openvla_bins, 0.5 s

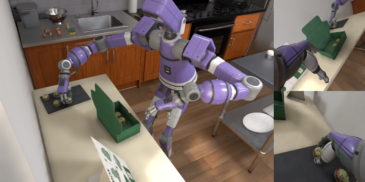R -439 56 1377, 10 80 59, -18 60 -78, 39, tips 15 18 124, 24 72 125, 6 72 126, -10 41 58. L 107 128 1094, -22 78 59, 98 16 15, 96, tips 15 12 123, 21 -104 125, 4 -106 126, -13 -106 122. Base. Camera 1772, 5 -80 -60

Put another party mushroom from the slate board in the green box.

159 87 100 128 125 126 64 128 128 128 128 128 128 128 128 128 127 129 127 128 128 128 128 128 128 255 128 128 128 128 128 128 128 128 128 128 128 128 128 128 128
